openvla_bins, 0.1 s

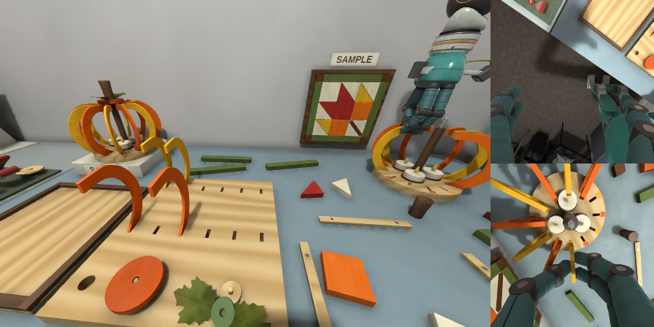R 396 -88 393, -7 89 45, -33 40 -85, 0, tips 0 -8 145, 12 9 146, -12 9 146. L -417 -35 -106, 0 88 48, 90 -21 38, 126, tips 0 75 145, 12 -74 147, -12 -74 147. Base. Head -25 29. Camera 235, 0 -88 -48

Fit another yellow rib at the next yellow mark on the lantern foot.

128 127 127 128 128 128 0 128 123 130 128 132 130 128 132 130 128 128 128 128 128 128 255 128 128 128 128 128 128 128 128 128 128 128 128 128 128
